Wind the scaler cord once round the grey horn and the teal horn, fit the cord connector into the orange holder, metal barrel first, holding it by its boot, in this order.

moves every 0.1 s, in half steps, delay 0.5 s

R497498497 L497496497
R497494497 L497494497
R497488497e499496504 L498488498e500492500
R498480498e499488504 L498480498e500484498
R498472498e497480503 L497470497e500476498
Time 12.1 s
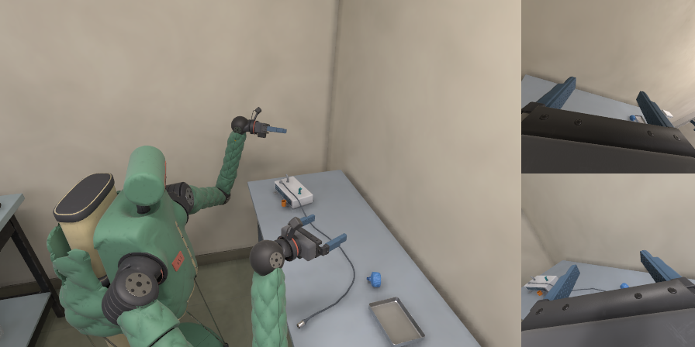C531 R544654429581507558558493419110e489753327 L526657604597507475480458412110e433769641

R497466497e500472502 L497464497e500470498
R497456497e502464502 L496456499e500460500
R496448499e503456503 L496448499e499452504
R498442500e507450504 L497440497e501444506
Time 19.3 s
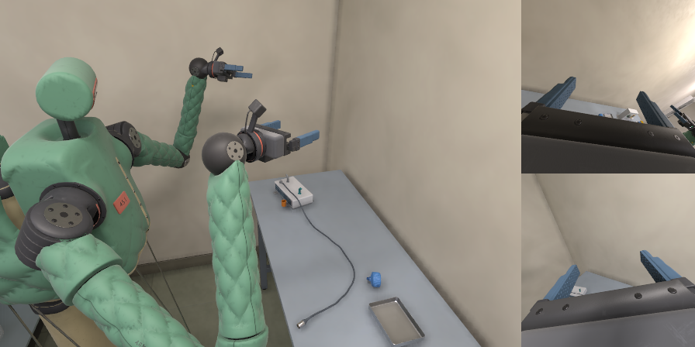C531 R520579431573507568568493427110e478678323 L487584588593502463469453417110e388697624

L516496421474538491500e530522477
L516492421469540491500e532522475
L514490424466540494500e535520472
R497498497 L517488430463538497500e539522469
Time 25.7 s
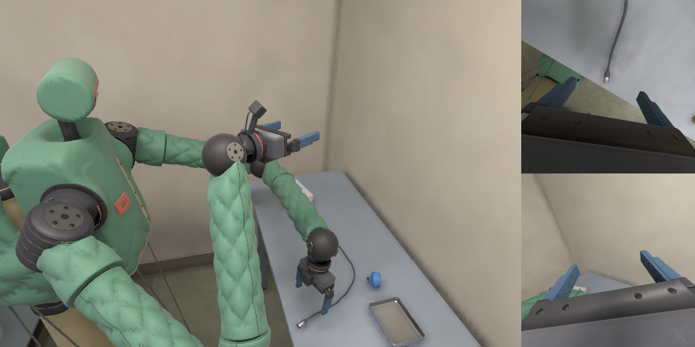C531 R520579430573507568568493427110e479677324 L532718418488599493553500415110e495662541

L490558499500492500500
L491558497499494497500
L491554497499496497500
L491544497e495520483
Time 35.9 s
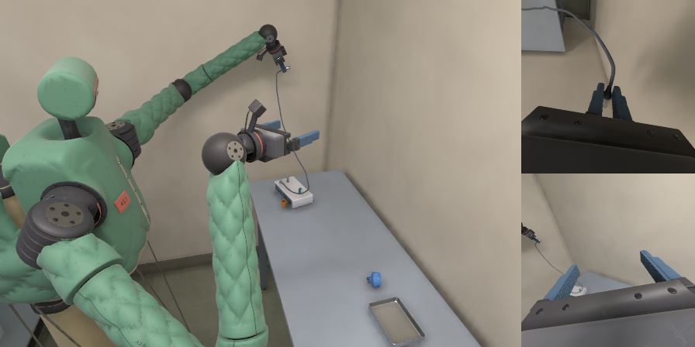C531 R520579431573507568568493427110e478678323 L525606680536586537479468592016e390617647

L391532489490476499500
L393534483490476499500e411502494
L395536479490478499500e408506490
L392540474492476499500e407508486
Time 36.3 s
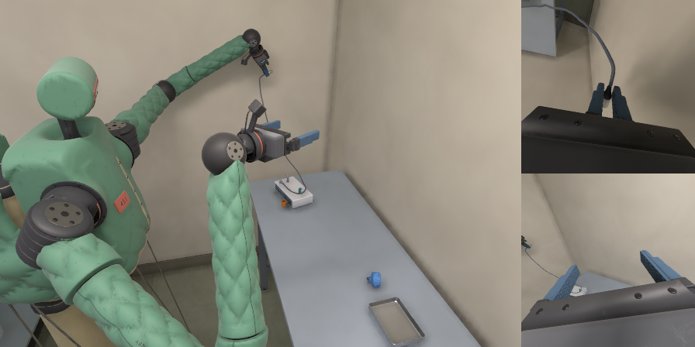C531 R520579431573507568568493427110e478678323 L502612683531587539462474589016e368617649

L396540469492476497500
L401542462492478499500
L402544459492480499500
L405546456492480499500
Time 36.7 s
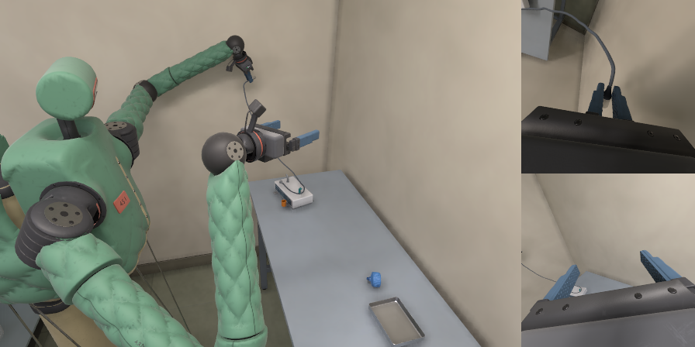C531 R520579431573507568568493427110e478678323 L480620681525589538446480582016e346617647

L407548452492480499500e415504470
L409550451492480499500e426510469
L412550449492480499500
L414550448492480499500
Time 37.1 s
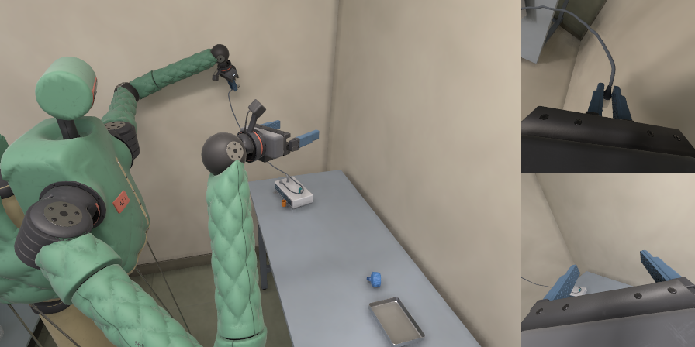C531 R520579431573507568568493427110e478678323 L459629675521590537433485573016e325617642

L418550445492482499500
L423548447494484500500e439504463
L442534460494488500500e454508473
L463520474496490499500e472508484
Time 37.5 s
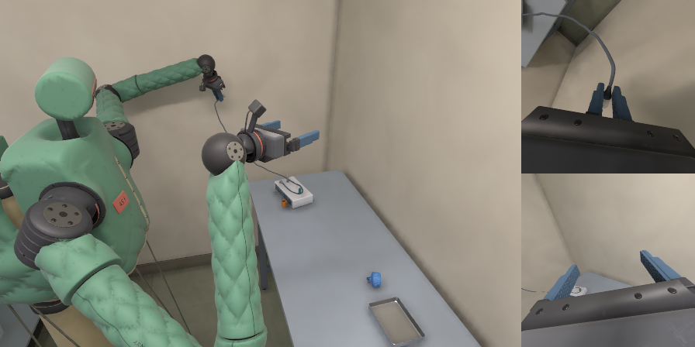C531 R520579431573507568568493427110e478678323 L441640665517592535423490563016e306618634

L481508487
hold
hold
hold
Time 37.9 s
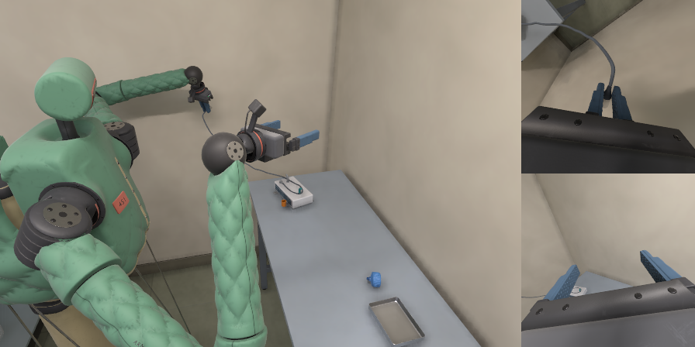C531 R520579431573507568568493427110e478678323 L425651655513594533416493553016e292619626

hold
hold
L496496494
L496494492
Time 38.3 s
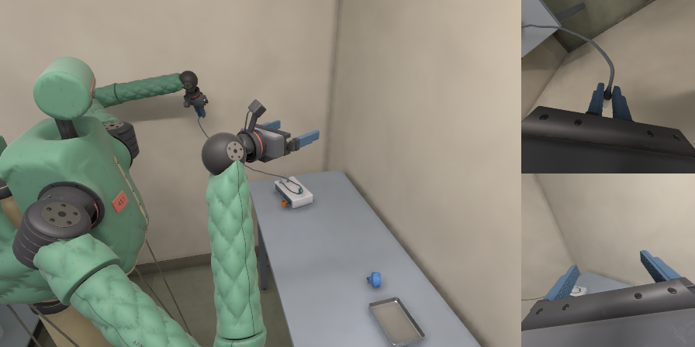C531 R520579431573507568568493427110e478678323 L421653653512594532414494551016e290619624

hold
hold
hold
hold
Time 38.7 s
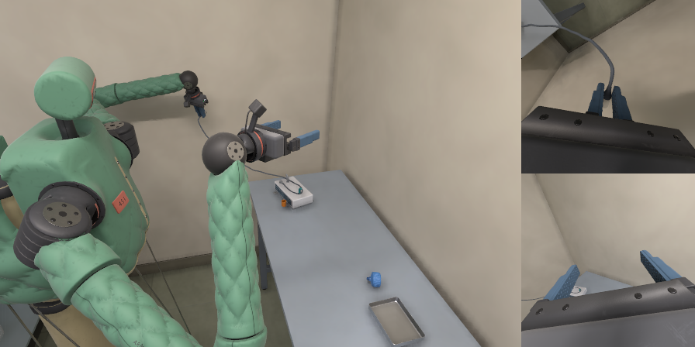C531 R520579431573507568568493427110e478678323 L421653653512594532414494551016e290619624

hold
hold
hold
hold
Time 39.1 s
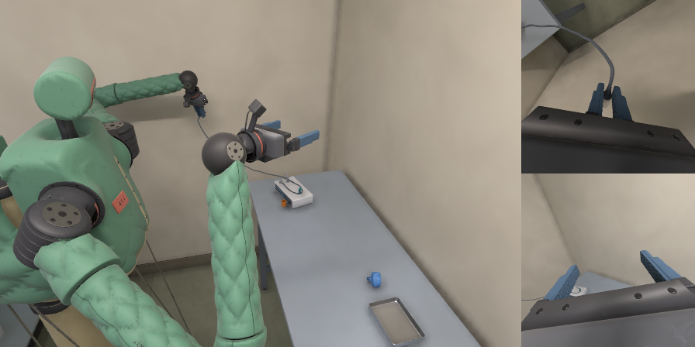C531 R520579431573507568568493427110e478678323 L421653652512594532414494551016e290619624

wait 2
L501498475496496501500
L502500448492492499500
L507502415487488500500e526504516
L513502392483484500500e534504523
L518502383480482501500e549506530
L525498384480480501500e557500535
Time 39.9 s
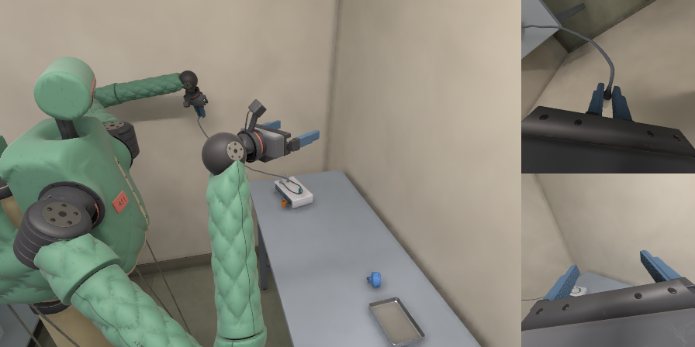C531 R520579431573507568568493427110e478678323 L421653652512594532414494550016e290619624

L535494385478478501500e570502542
L548486390479480499500e591500548
L560480398483482500500e608500554
L569474408487486500500e625498553
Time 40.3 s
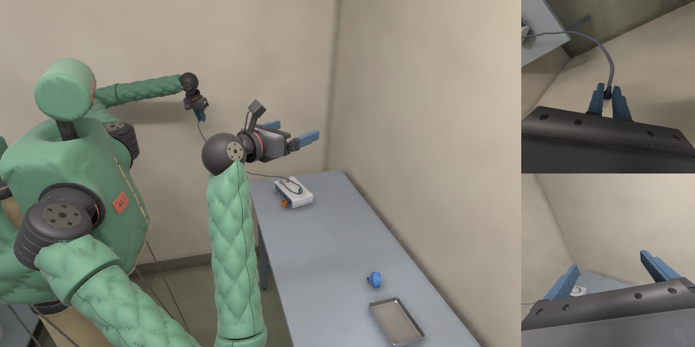C531 R520579431573507568568493427110e478678323 L424654634510597524409499542016e295619628

L572472411491490501500
L572470411494492500500
L567470407496492499500
L562470405496492499500
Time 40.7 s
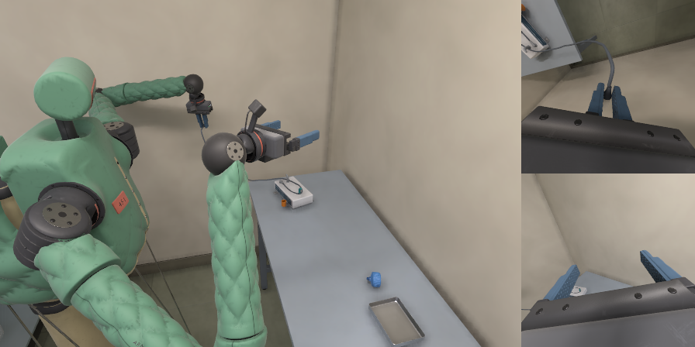C531 R520579431573507568568493427110e478678323 L432652612507599512404503529016e311620636

L558474404494492500500
L557476399494492500500
L555482401494494498500
L557484401496496494500
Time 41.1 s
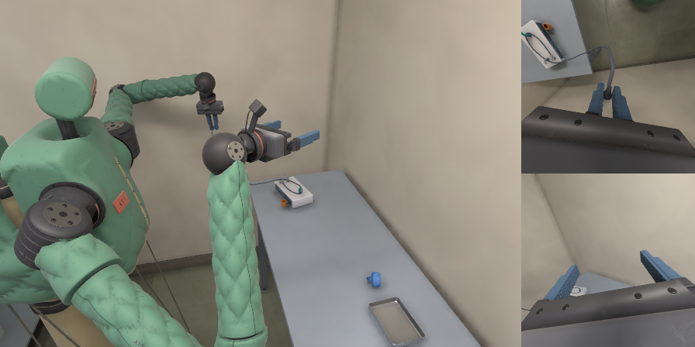C531 R521579431573507568568493427110e478678323 L448647594506600507402504521016e337618645

L557488399497498490500
L559490400500502489500e640494484
L557494401500504489500
L555498399500504487500
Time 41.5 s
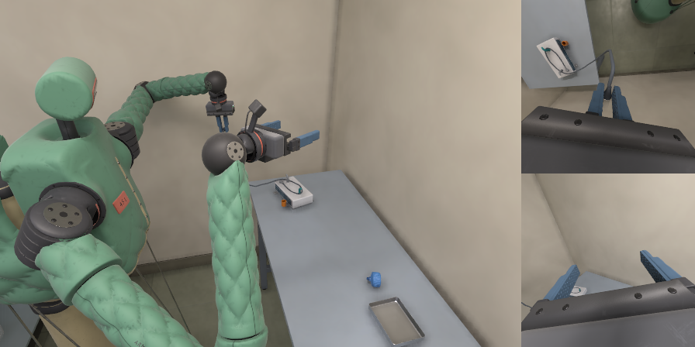C531 R520579431573507568568493427110e478678323 L460643575506600504401505515016e365618649

L552508396498504487500
L552514396498504487500
L553518400498504487500
L555522405499504485500
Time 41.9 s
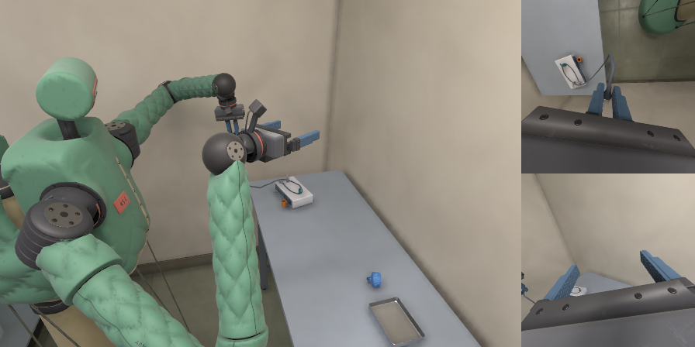C531 R520579431573507568568493427110e478678323 L473641555512599503402511515016e393617647

L564526410498504487500e611514446
L571528419500506489500e602514445
L581528427499506491500e593518448
L589530436497506490500e582520449
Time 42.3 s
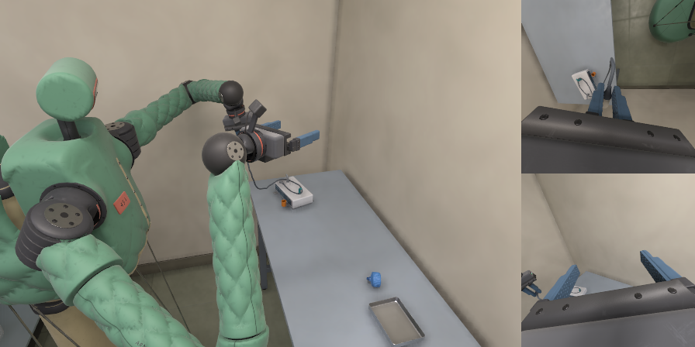C531 R520579431573507568568493427110e478677323 L484643536519598503403518517016e413617641

L592532446497506490500
L595536453499506491500
L597538460499506491500
L599542467499504491500
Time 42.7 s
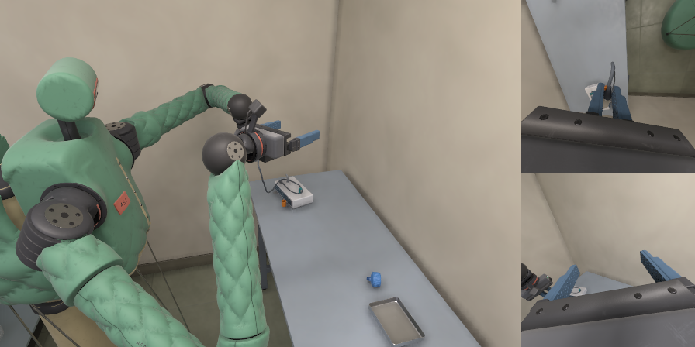C531 R520579431573507568568493427110e479677323 L497649518527596502406526520016e435619631

L597544473499504491500e544532460
L597548478498502493500e541530462
L598550482498500493500e539530461
L596556488e541534457
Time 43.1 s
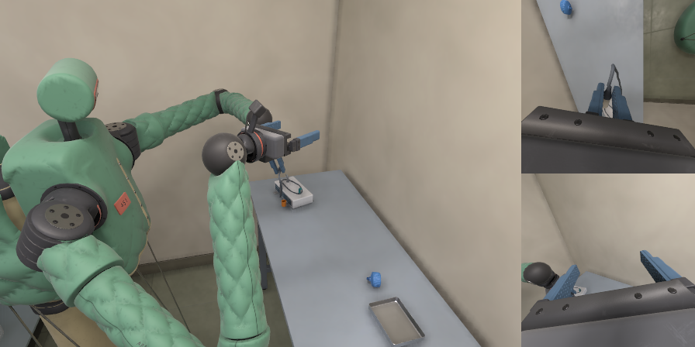C531 R520579431573507568568493427110e479677323 L519657506533594499408532524016e453625619

L594554491499498496500e539532457
L593560495499498496500e534538459
L594562500498498495500e532536458
L591562501e533532456
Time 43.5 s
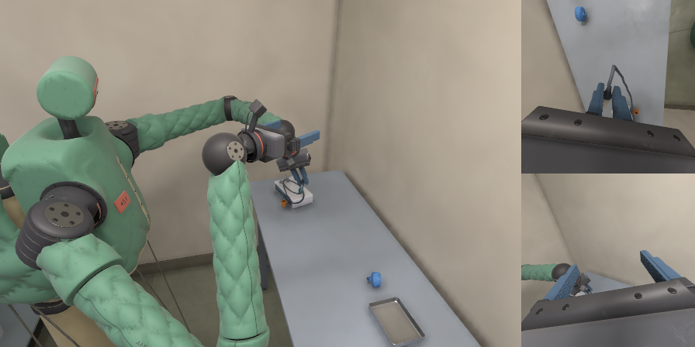C531 R520579431573507568568493427110e478677323 L540667500537593497410536525016e462631611

L589564502499498496500
L583558504499498496500
L562542505
L540528508
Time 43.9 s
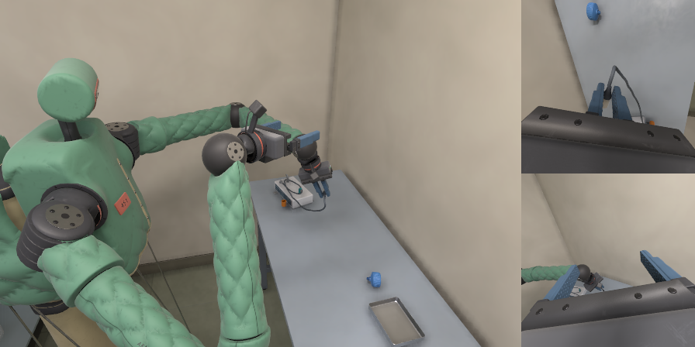C531 R521579431573507568568493427110e479677323 L557678498539592497411538524016e467635605

L517510506
L502500505499500497500
hold
hold
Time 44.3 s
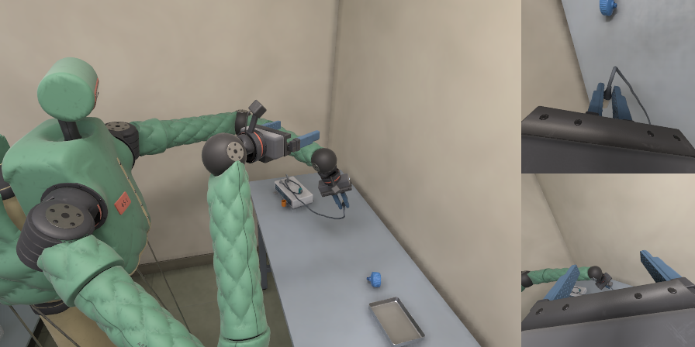C531 R520579431573507568568493427110e479677323 L576691497541591497411540523016e473641597

hold
hold
L499498502
L499500504
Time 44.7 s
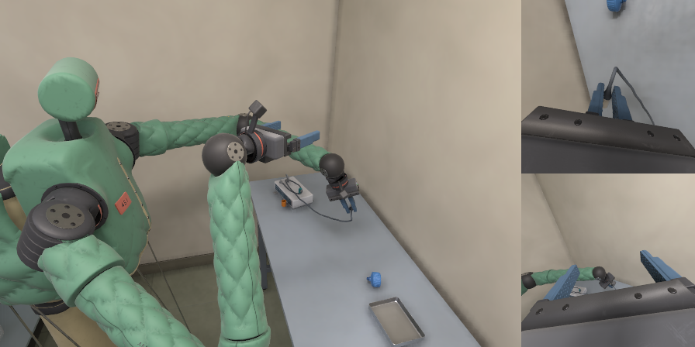C531 R520579431573507568568493427110e479677323 L581695498542591497412542523016e474643595

hold
hold
L497496501
hold
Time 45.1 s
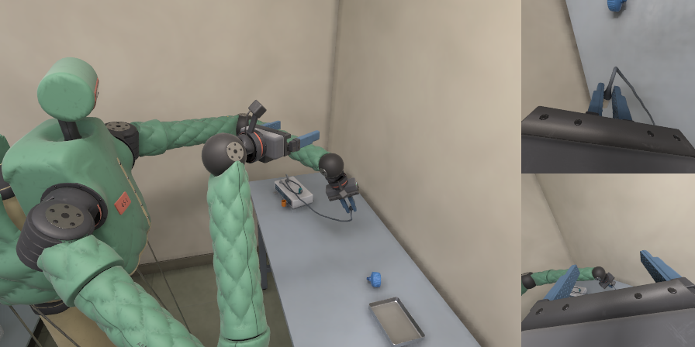C531 R520579431573507568568493427110e479677323 L582695498542591496412542523016e474643595

hold
hold
hold
hold
L481508506494496498500e494510504
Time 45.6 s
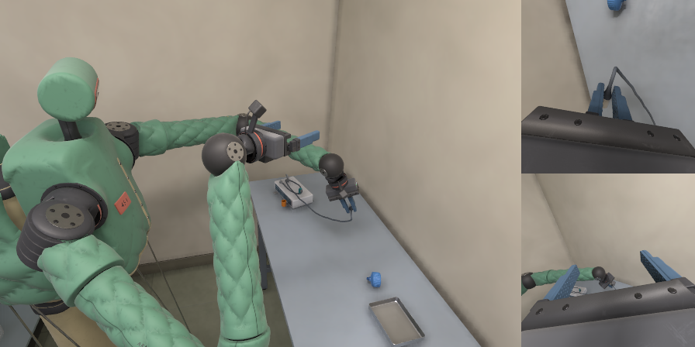C531 R520579431573507568568493427110e479677323 L582695498542591496412542522016e474644595

L464522512489492496500e477522524
L448532522479488493500e454538545
L439532529472484490500e440546555
L437526535469482491500
L439520533467482490500
L446516532467482490500
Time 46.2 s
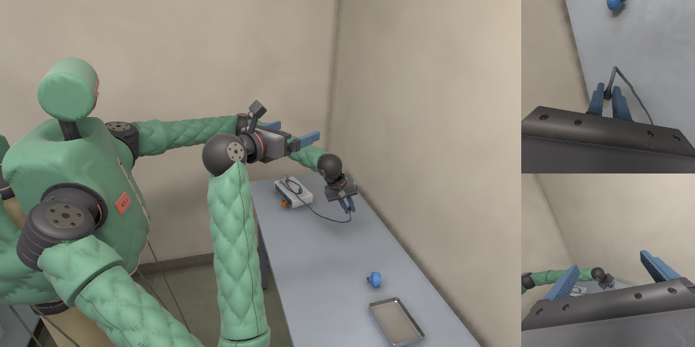C531 R521579430573507568568493427110e479677323 L580697499543590495412543520016e473644596

L452514532467480490500
L457510531469482491500
L456510533470482489500
L459506532470482489500
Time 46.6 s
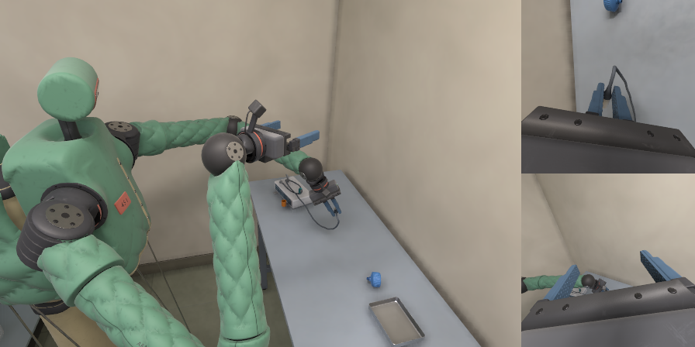C531 R520579431573507568568493427110e479677323 L568703505550585484414550501016e460651608

L459506532469482491500e424550528
L461504533467482490500e420562522
L463504533470482489500e417566517
L469502527474484491500e428570504
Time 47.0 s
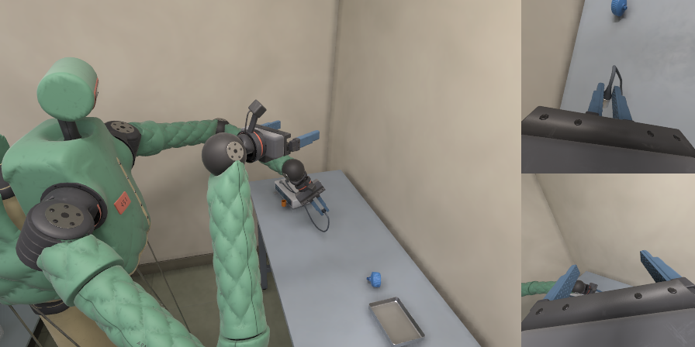C531 R520579431573507568568493427110e479677323 L557707512560575472420554475016e440659622

L477500522479488493500e438578490
L481500519483490494500e445582482
L481500519483490494500e442584477
L479500522481488493500e439586474
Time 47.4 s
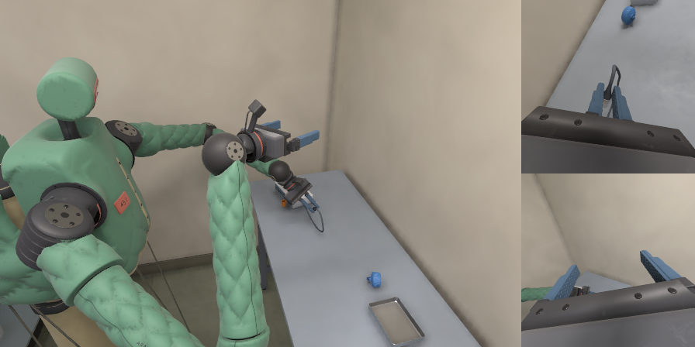C531 R520579431573507568568493427110e479677323 L549708519568564465428551453016e422669628

L477500524481486493500e435586468
L475500527479486493500e433586463
L474500531476484491500e424590456
L472502537474484491500e416594449
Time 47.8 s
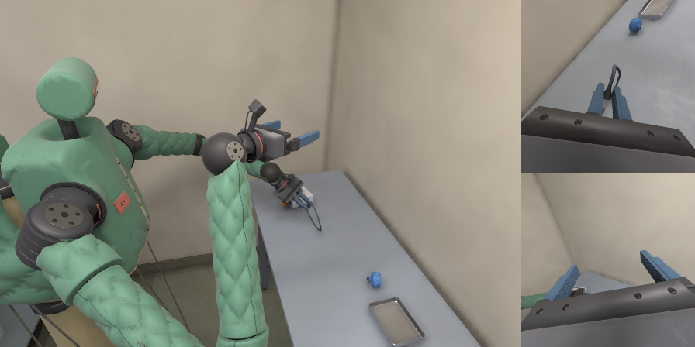C531 R520579431573507568568493427110e478677323 L545708524574556462434547441016e408684627

L471500540472482490500e415592442
L469502544470480489500e412590432
L467504550470480489500e410592419
L466504554470480489500e413594405
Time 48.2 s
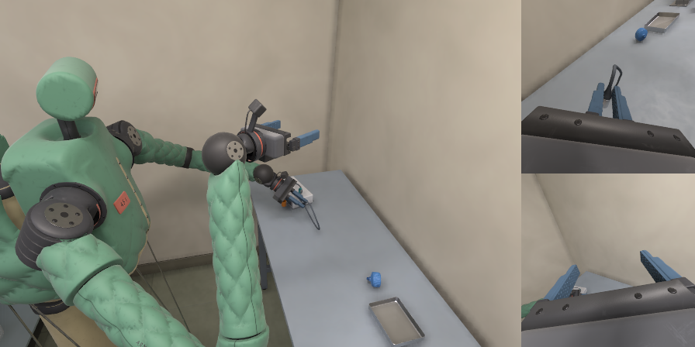C531 R520579431573507568568493427110e478677323 L541709529579547461441540430016e397696623

L467504556470480489500e423590396
L469508563467480490500e428586387
L471510570470480489500e439576385
L471518581470482489500e447570381
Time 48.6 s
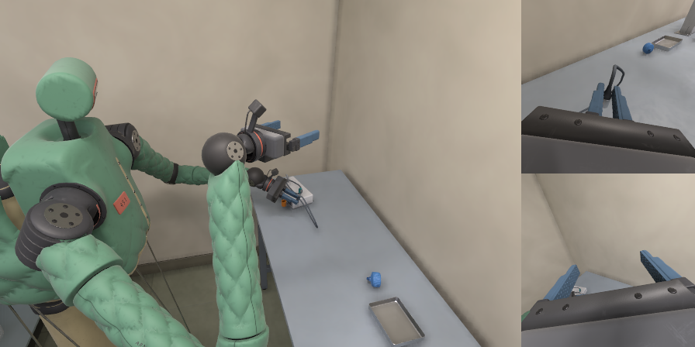C531 R520579431573507568568493427110e478677323 L534710540588532464455526414016e372718609

L477524581477486492500e466554401
L483530577485490495500e480528444
L491538561e487504489
L496538541
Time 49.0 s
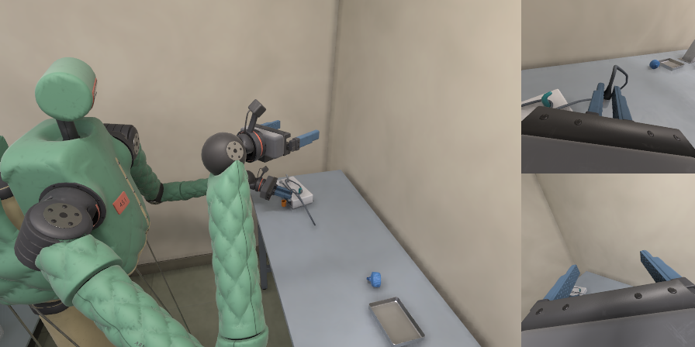C531 R520579431573507568568493427110e478677323 L528711551593520470467511406016e359730594

L499530521
L499520508
hold
L499500497
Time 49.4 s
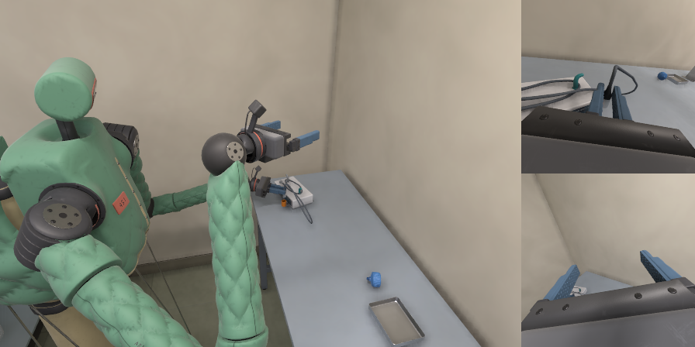C531 R520579431573507568568493427110e478678323 L523718569596512476476498403016e347740576

hold
hold
hold
hold
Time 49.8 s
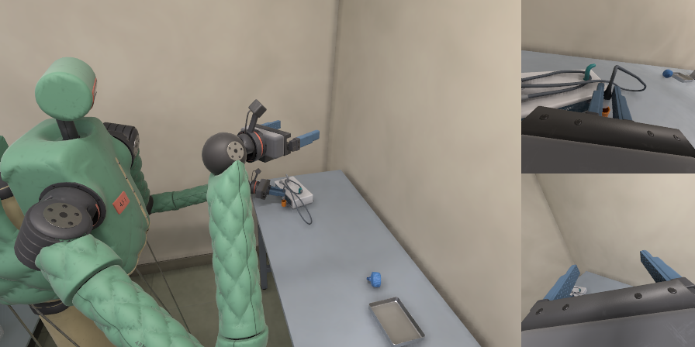C531 R520579431573507568568493427110e478678323 L523723572596511476476499403016e346738579

L497496497
L498496495
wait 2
L498496499
hold
L498500499
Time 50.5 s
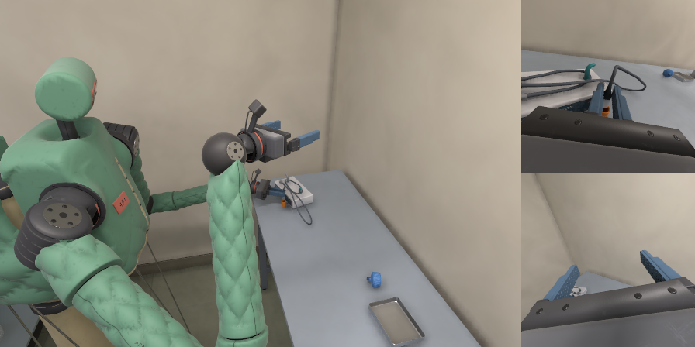C531 R520579431573507568568493427110e478678323 L523723572596512476476499403016e346738579

L499504497498500499500
L499506497
L499506497
L498504499
L498502499
L498504499
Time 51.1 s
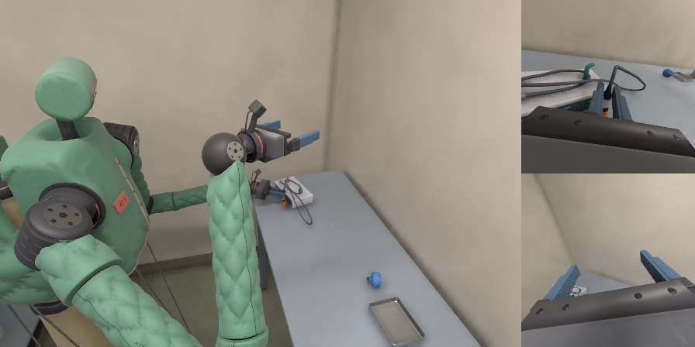C531 R520579431573507568568493427110e478678323 L523724571596511476476498403016e346738579

L498508499
L498512499
L496514499
L498516499
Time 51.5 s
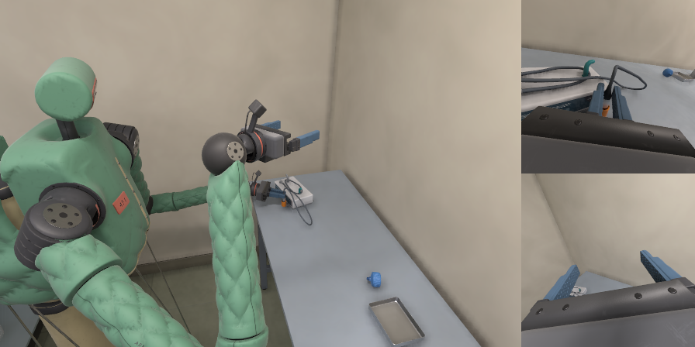C531 R520579431573507568568493427110e478678323 L524726571596511476476498403016e346738579

L498516499
L498512499
L496506499
L498502499
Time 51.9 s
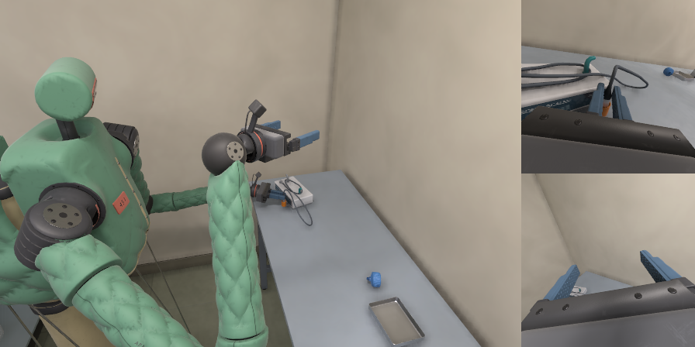C531 R520579431573507568568493427110e478678323 L524728571596511476476498403016e345738579

hold
hold
L498498499500500500514
hold
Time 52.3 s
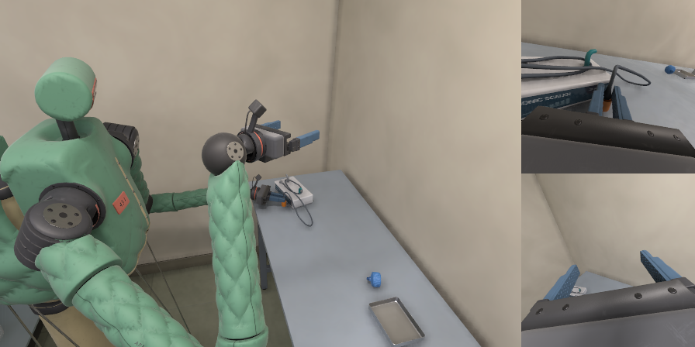C531 R520579431573507568568493427110e478678323 L524731571596511476476498403016e345737580

hold
L498498499
L496496499
L489494500
L480492503500500500504e491490514
